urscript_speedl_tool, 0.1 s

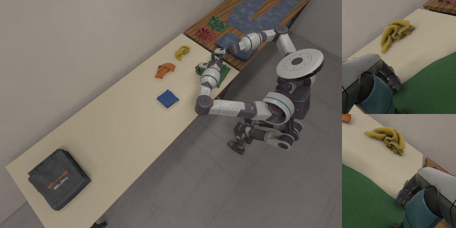R 485 1351 1251, -3 100 2, -73 -4 68, 40, tips 22 27 153, 30 88 155, 6 88 154. L 329 1354 1089, -3 100 2, 74 3 -68, 40, tips 21 -28 153, 30 -88 154, 6 -89 154. Base. Camera 2178, 2 90 43, 100 -2 0

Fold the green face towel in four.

speedl(in_tool([-0.003, 0.001, 0.027, 0.00, 0.00, 0.00]), a=5) # right
rq_move(169) # right
set_thumb([0.000, 0.000, 0.000]) # right
set_index([0.000, 0.000, 0.000]) # right
set_middle([0.000, 0.000, 0.000]) # right
speedl(in_tool([0.002, 0.002, 0.031, 0.00, 0.00, 0.00]), a=5) # left
rq_move(169) # left
set_thumb([0.000, 0.000, 0.000]) # left
set_index([0.000, 0.000, 0.000]) # left
set_middle([0.000, 0.000, 0.000]) # left
set_base([0.000, 0.000, 0.00])
